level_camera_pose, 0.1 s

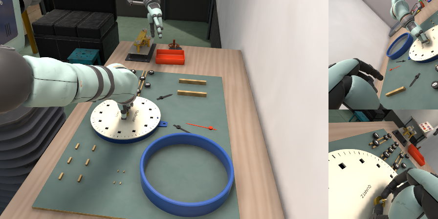R -101 487 616, 0 100 2, 9 -2 100, 7, tips 15 25 90, 15 52 92, 5 38 53. L -19 349 916, 12 95 -29, -34 31 89, 48, tips 13 2 104, 13 -80 105, 5 -36 62. Base. Camera 520, 2 60 80, 100 -3 0
R475622404500600502509498600007t500500500i500500500m500500500 L495587479512595471466531589048t500500500i500500500m500500500 B500500500

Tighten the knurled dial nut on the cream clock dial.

R475622404500600501493499600011t500498500i500503500 L495587479512595472466531589048i501500500
